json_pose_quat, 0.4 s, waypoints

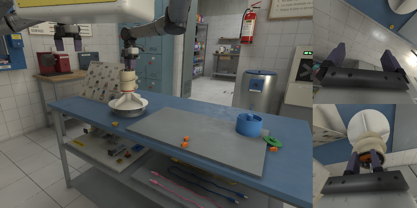R 531 142 275, 0 2 -100, -38 -93 -1, 30. L 289 344 375, 0 0 -100, 0 -100 0, 94. Base. Camera -438 -314 404, 90 27 -33, 29 -96 1
{"right": {"position": [0.531, 0.142, 0.275], "rotation": [0.007, -0.981, 0.193, 0.002], "gripper": 0.030}, "left": {"position": [0.289, 0.344, 0.375], "rotation": [0.000, 1.000, 0.000, -0.001], "gripper": 0.094}, "base": [0.000, 0.000, 0.000]}

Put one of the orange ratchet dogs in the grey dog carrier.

{"right": {"position": [0.532, 0.142, 0.268], "gripper": 0.027}}
